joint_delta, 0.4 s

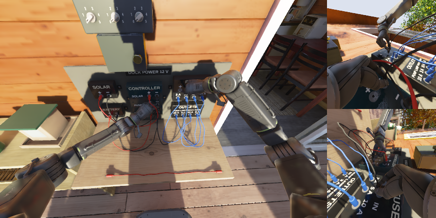R joints 46 40 -32 104 69 -65 -66, 597 -157 285, 69 0 -72, 0 100 0, 2, tips 13 30 105, 13 50 105, 6 38 53, -8 36 47, -18 35 43. L joints 44 33 -69 81 31 28 2, 598 7 189, 69 -63 -36, 0 50 -87, 3, tips 13 -28 105, 14 -48 106, 6 -38 52, -9 -36 47, -18 -35 42. Torso joints 687. Base. Camera 135 -5 654, 70 -4 -72, -6 -100 0

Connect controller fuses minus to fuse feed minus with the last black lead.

R506495498486501501492498t500513496i502488496m500500500r500500500l500500500 L509493495484498506508497t501486496i502514495r500501500l501501501
